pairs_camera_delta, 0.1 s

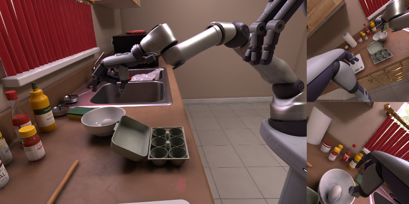R -157 -39 610, -34 87 36, -94 -31 -14, 34, tips 16 12 137, 26 90 138, 5 36 98, -11 31 88. L 235 -87 319, 5 92 39, 99 -9 11, 106, tips 17 12 136, 28 -115 137, 6 -116 138, -18 -116 134. Camera 349, -5 -92 -39

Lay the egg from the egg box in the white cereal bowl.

R: position x=+31 y=-31 z=+8 rotation rx=+0.1 ry=+0.1 rz=-0.2 grip=-1 thumb thumb_x=+0 thumb_y=-1 thumb_z=+0 index index_x=+0 index_y=+0 index_z=+0 middle middle_x=+0 middle_y=+0 middle_z=-1 ring ring_x=+0 ring_y=+0 ring_z=+0 | L: position x=+0 y=+0 z=+0
